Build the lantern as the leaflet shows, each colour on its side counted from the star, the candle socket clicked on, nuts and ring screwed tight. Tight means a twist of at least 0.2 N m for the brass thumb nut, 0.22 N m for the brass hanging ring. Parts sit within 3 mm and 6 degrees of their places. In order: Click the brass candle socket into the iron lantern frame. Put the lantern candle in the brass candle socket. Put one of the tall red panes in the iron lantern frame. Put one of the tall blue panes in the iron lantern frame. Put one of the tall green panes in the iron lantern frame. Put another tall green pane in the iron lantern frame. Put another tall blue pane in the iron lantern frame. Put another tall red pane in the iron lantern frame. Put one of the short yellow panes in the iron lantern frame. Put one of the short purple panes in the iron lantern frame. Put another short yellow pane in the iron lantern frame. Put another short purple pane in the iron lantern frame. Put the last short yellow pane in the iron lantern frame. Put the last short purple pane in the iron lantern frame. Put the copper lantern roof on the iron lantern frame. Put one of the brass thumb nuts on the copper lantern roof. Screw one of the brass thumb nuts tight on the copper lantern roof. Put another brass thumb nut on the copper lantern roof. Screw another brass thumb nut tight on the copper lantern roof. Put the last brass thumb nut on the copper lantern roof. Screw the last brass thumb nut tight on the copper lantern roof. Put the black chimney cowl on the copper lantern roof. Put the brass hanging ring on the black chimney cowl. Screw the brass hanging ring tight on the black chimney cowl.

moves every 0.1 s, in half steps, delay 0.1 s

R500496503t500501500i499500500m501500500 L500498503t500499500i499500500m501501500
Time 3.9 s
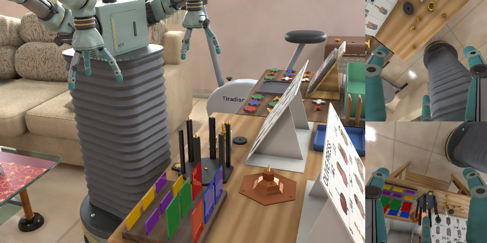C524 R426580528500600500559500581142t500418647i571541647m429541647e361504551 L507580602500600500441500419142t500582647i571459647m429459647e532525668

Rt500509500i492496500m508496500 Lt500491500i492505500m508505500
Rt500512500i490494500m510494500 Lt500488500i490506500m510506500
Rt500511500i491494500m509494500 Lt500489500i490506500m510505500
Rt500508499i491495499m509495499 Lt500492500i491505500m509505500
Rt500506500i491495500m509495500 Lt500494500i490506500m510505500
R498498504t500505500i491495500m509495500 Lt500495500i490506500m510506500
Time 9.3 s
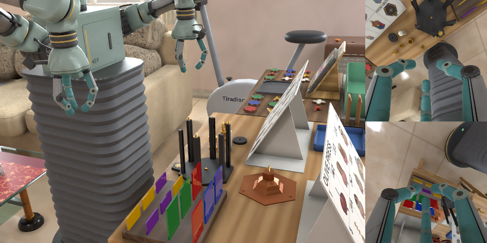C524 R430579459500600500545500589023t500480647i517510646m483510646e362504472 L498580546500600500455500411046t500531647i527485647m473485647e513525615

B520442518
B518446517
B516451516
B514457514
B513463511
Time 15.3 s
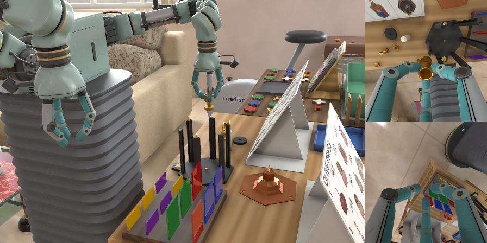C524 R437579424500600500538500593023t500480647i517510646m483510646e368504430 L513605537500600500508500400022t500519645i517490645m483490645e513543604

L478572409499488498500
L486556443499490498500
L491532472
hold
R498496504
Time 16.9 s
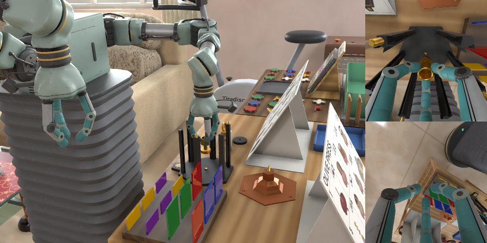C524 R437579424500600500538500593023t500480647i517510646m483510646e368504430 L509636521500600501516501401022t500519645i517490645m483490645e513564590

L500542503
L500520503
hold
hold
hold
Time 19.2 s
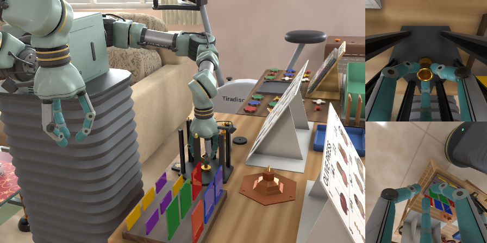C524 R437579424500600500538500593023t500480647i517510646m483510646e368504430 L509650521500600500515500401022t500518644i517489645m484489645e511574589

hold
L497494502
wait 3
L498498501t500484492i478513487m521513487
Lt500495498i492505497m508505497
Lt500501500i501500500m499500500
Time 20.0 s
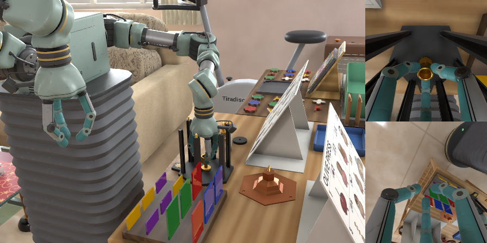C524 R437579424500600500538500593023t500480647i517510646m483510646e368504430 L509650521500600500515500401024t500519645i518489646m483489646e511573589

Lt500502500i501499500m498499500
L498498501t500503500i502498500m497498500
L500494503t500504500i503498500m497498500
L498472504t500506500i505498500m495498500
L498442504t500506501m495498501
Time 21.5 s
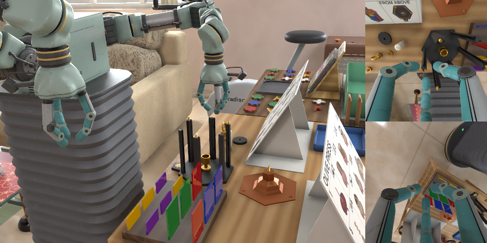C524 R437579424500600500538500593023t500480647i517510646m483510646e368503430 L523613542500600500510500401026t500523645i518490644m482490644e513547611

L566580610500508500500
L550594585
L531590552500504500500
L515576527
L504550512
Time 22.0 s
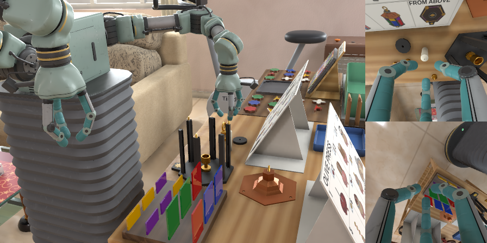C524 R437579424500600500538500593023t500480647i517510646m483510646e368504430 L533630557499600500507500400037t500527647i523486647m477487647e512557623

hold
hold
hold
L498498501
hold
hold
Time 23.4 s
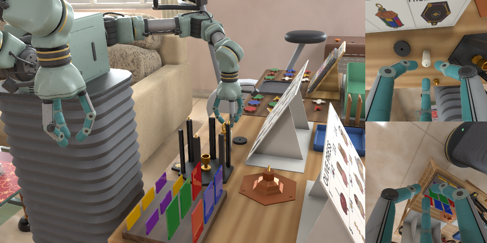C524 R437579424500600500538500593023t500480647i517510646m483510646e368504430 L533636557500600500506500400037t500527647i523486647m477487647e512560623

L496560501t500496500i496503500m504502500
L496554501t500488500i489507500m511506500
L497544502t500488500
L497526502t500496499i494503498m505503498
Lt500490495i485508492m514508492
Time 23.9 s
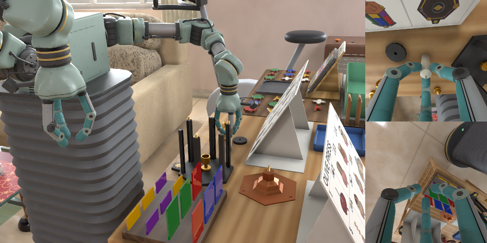C524 R437579424500600500538500593023t500480647i517510646m483510646e368504430 L532646557500600500507500400019t500517646i515492647m485491647e512566622

Lt500485492i479512487m520512487
L498502501t500481490i476514484m525514484
Lt500479488i473515481m527515481
Lt500478487i472515480m528516480
hold
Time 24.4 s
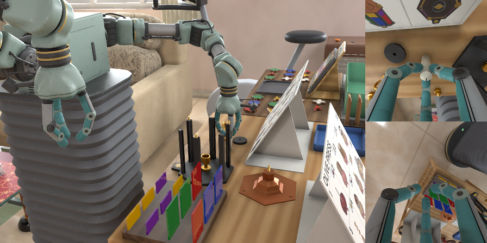C524 R437579424500600500538500593023t500480647i517510646m483510646e368504430 L532647557500600500507500400015t500515645i514493646m486492645e512567622

Lt500479488
L497488502
L497464502
L494428495
L488390484500498500500
L479364471500496500500
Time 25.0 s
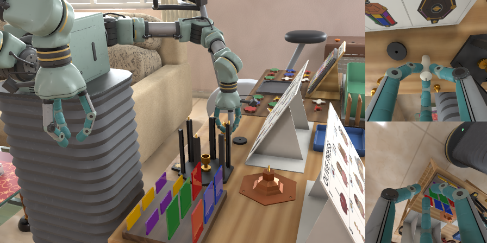C524 R437579424500600500538500593023t500480647i517510646m483510646e368504430 L531636556500600500507500400015t500515645i514493646m486492645e512562622

L472348461500496500500
L470342455500496500500
L467340452500496500500
L460354442500494500500
L448378422
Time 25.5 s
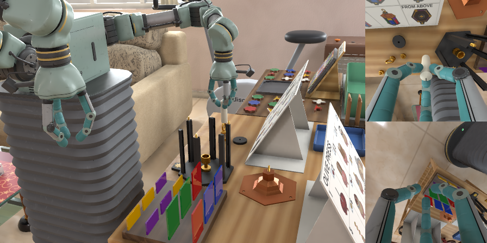C524 R437579424500600500538500593023t500480647i517510646m483510646e368504430 L525606546500600500510500401015t500515645i514493646m486492645e512544617

L436426406501494502500
L429488393e505502392
L431546396500494500500e507542395
L441590409
L454598430500496500500
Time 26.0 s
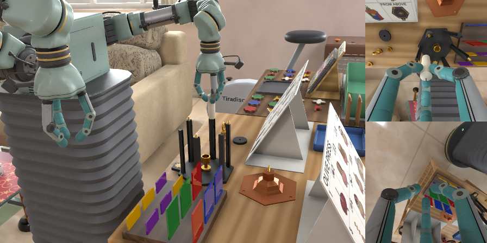C524 R437579424500600500538500593023t500480647i517510646m483510646e368504430 L513606528500600500513500401015t500515645i514493646m486492645e513544598

L466586453
L477558472498498501500
L487530485497498500500
L494512495
hold
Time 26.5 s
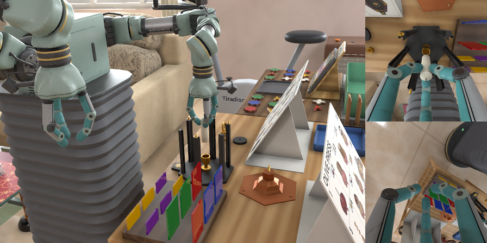C524 R437579424500600500538500593023t500480647i517510646m483510646e368504431 L509618521500600500515500401015t500515645i514493646m486492645e513552591

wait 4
L498496504
L499496506
hold
hold
L498498504
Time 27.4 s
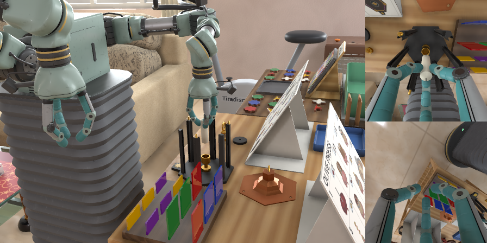C524 R437579424500600500538500593023t500480647i517510646m483510646e368504431 L509618521500600500515500401015t500515645i514493646m486492645e513552591

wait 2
L497518502
L497538502
L498556504
L500560503
L500554503
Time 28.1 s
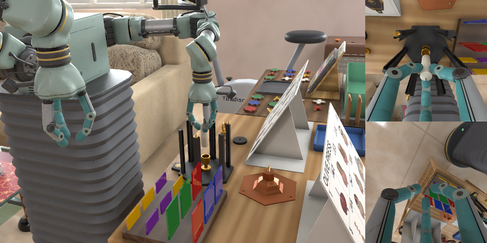C524 R437579424500600500538500593023t500480647i517510646m483510646e368504431 L509624521500600500515500401015t500515645i514493646m486492645e513557591

L500544503
L500536503
L500532503
L498530504i472514480
L498528504
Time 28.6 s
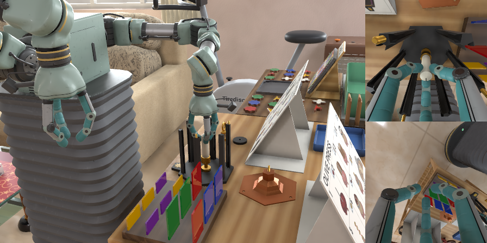C524 R437579424500600500538500593023t500480647i517510646m483510646e368504431 L509634521500600500515500401015t500515645i514493646m486492645e513562590

L498518501
L498510501
hold
hold
hold
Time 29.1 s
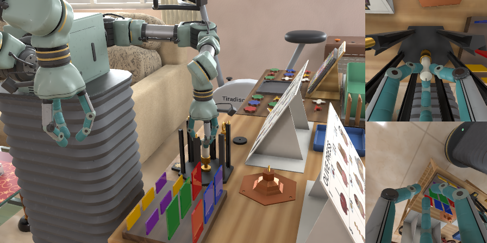C524 R437579424500600500538500593023t500480647i517510646m483510646e368504431 L509636521500600500515500401015t500515645i514493646m486492645e513564590

L498506504t500484491i478511486m521513486
Lt500494497i492504496m508505496
Lt500501500i501500500m499500500
Lt500502500i502499500m498499500
Lt500503500i502499500m498499500
L497498502t500504500i503498500m497498500
L497472502t500507500i506496500m495497500
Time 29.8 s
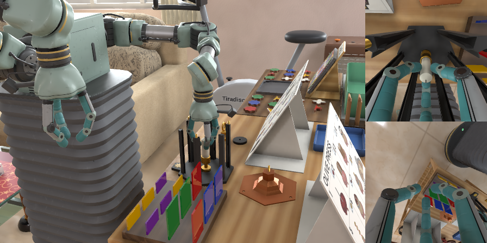C524 R437579424500600500538500593023t500480647i517510646m483510646e368504431 L509637521500600500515500401022t500519645i517491646m483490646e513564590

L498442504t500505501m495497501
L500400507i503498501
L505374516t500501501
L518376551
L531398594
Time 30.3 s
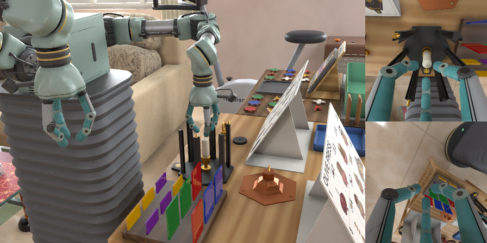C524 R437579424500600500538500593023t500480647i517510646m483510646e368504431 L510619523500600500515500401033t500524646i521488647m479488646e513552593

L547428632
L555450653
L560462662
L558466663
L558466663
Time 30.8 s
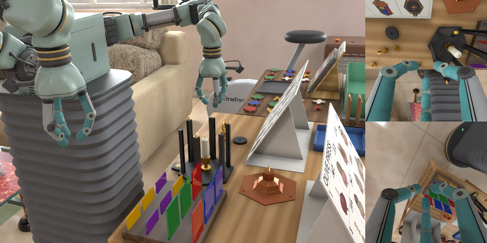C524 R437579424500600500538500593023t500480647i517510646m483510646e368504431 L521609551500600499515499401033t500525646i521488647m479488647e511545621

L557466662
L558468663
L560468662
L557470659
L554472649
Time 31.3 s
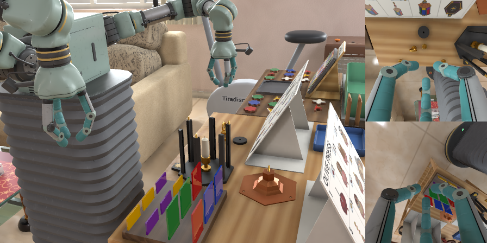C524 R437579424500600500538500593023t500480647i517510646m483510646e368504430 L534602586500600499515499401033t500525646i521488647m479488647e502542647

L543476622
L532482591
L517486554
L507492527
hold
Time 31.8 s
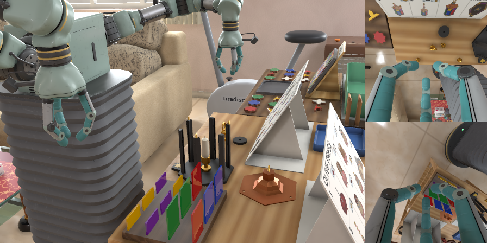C524 R437579424500600500538500593023t500480647i517510646m483510646e368504431 L539599601500600500515500401033t500524646i521488647m479488647e496541656

hold
L498498501
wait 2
R496496501
R495496496500500497500
R492494493501500494500
R489492488501500492500
R487490485503500490500e472522489
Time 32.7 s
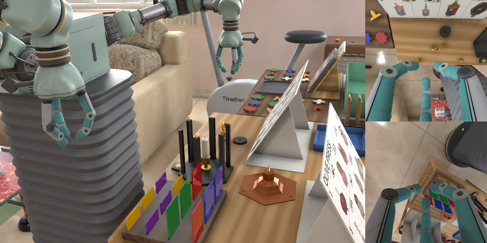C524 R437579423502600500538499593023t500480647i517510646m483510646e366505430 L540599601500600500515500401033t500525646i521488647m479488647e495541656

R483490483502500489500e465532486
R483490480502500486500e460540482
R482490479503500483500e455546483
R482490479504500482500e453554483
R483492480506498481500e453562480
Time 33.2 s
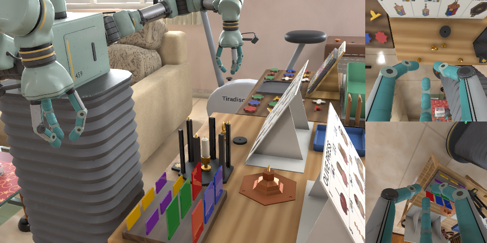C524 R434577420511599502537494593023t500480647i517510646m483510646e357513427 L540599601500600500515500401033t500525646i521488647m479488647e496541656

R487496479506496478500e455572479
R491498482506494478500e461580477
R498500484507492475500e465588476
R505502489505490474500e474596475
R514502492507488472500e487602472
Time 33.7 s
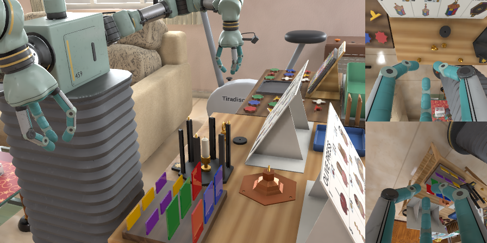C524 R433577415528596508532483593023t500480647i517510646m483510646e348529423 L540599601500600500515500401033t500525646i521488647m479488647e496541656

R524502499506484471500e497606472
R535500504506480471500e518612470
R548498512503478470500e532612469
R559492519503474470500e550608471
R570488528500472470500e568602470
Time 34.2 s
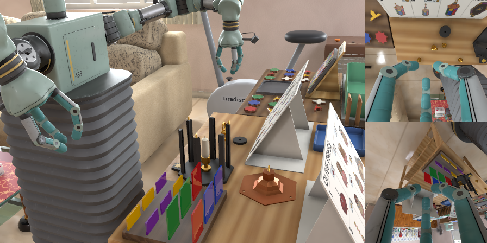C524 R441577416545588516515475596023t500480647i517510646m483510646e350550418 L539599601500600500515500401033t500525646i521488647m479488647e496541656

R582484537500468470500e584596473
R595492552500464473500e607588476
R609508571501456482500e629578480
R619530591503450490500e645560485
R620544606502446499500e651542493
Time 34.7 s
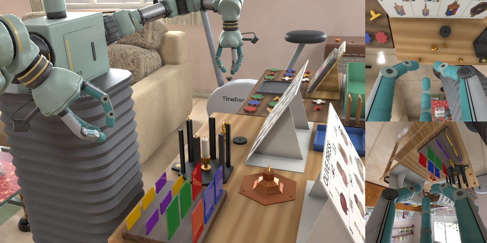C524 R458576425553580528489474596023t500480647i517510646m483510646e371567413 L539599601500600500515500401033t500525646i521488647m479488647e496541656

R614552618500444503500e650526502
R604550625494444505500e646512509
R595544626489444505500e643496516
R585538626485444506500e641482523
R576532623482446509500e639470530
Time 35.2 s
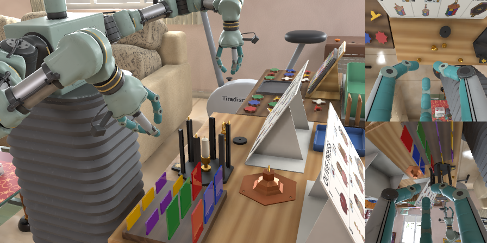C524 R480586448536582543455475585023t500480647i517510646m483510646e399569414 L540599601500600500515500401033t500525646i521488647m479488647e495541656

R565530616479448508500e630462536
R555526609476450508500e621450540
R547522597472452506500e612444544
R538518586469456505500e606440549 Le504500495
R532516574468460506500e595440552
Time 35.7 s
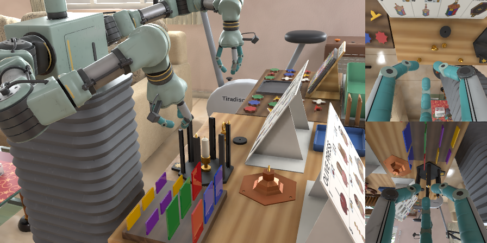C524 R492593470516591539428483568023t500480647i517510646m483510646e423559422 L540599601500600500515500401033t500525646i521488647m479488647e495541656

R526514563468464506500e587434555
R522512551468466506500e573434553
R518510539468470504500e566438553
R514506529470474502500e557444550
R511504522472476503500e546448546
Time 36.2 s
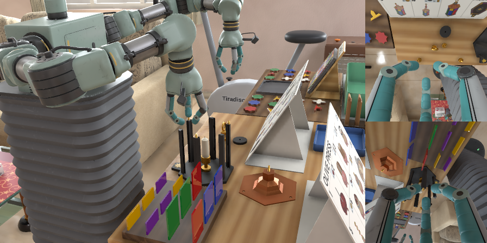C524 R498596481504598519413494549023t500480647i517510646m483510646e437547432 L540599601500600500515500401033t500525646i521488647m479488647e495541656

R509502516475480503500e539452543
R507500510477484502500e534458540
R506498505480488503500e528466534
R504498502484490502500e520470527
R502498499488492501500
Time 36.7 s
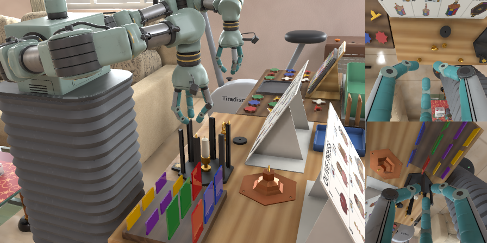C524 R500597483500600503408499540023t500480647i517510646m483510646e443538439 L540599601500600500515500401033t500525646i521488647m479488647e495541656

hold
hold
R497498500
hold
hold
hold
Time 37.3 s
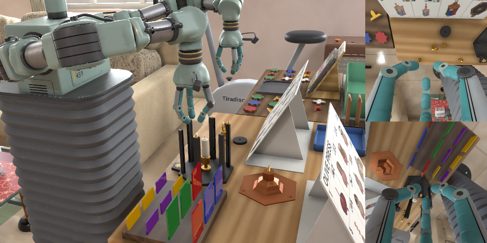C524 R500597483500600501407500538023t500480647i517510646m483510646e444537440 L540599601500600500515500401033t500525646i521488647m479488647e495541656

hold
R495498496
hold
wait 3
R497518500
R497542500
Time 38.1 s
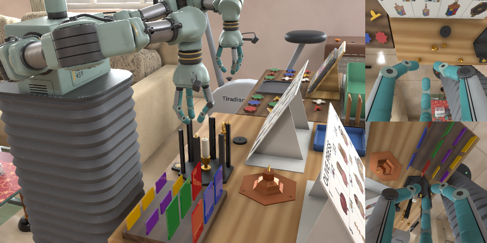C524 R500597483500600501407500538023t500480647i517510646m483510646e444537440 L540599601500600500515500401033t500525646i521488647m479488647e495541656

R496578498
R496602498
R496618498
R497616500
R497598500
